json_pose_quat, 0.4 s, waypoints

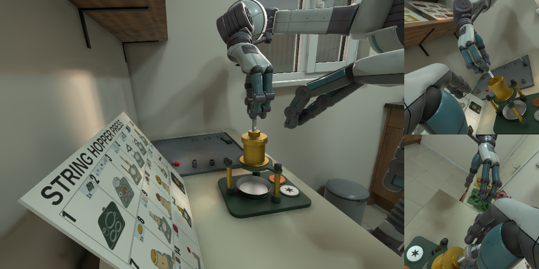R 595 -31 255, 2 -1 -100, -4 100 -1, 30, tips 21 33 154, 34 83 155, 9 83 154. L 536 191 235, 26 -36 -90, -51 73 -44, 119, tips 21 14 152, 30 -130 154, 6 -130 154. Base. Camera 742 435 344, -1 -95 -30, -100 4 -7
{"right": {"position": [0.595, -0.031, 0.255], "rotation": [0.009, -0.022, 1.000, -0.006], "gripper": 0.030, "thumb": [0.021, 0.033, 0.154], "index": [0.034, 0.083, 0.155], "middle": [0.009, 0.083, 0.154]}, "left": {"position": [0.536, 0.191, 0.235], "rotation": [0.071, -0.293, 0.928, -0.217], "gripper": 0.119, "thumb": [0.021, 0.014, 0.152], "index": [0.030, -0.130, 0.154], "middle": [0.006, -0.130, 0.154]}, "base": [0.000, 0.000, 0.000]}

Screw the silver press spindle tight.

{"right": {"position": [0.595, -0.030, 0.254], "rotation": [0.001, -0.313, 0.950, -0.003], "middle": [0.009, 0.084, 0.154]}, "left": {"position": [0.536, 0.192, 0.235], "rotation": [0.070, -0.293, 0.928, -0.218], "thumb": [0.021, 0.013, 0.152]}}
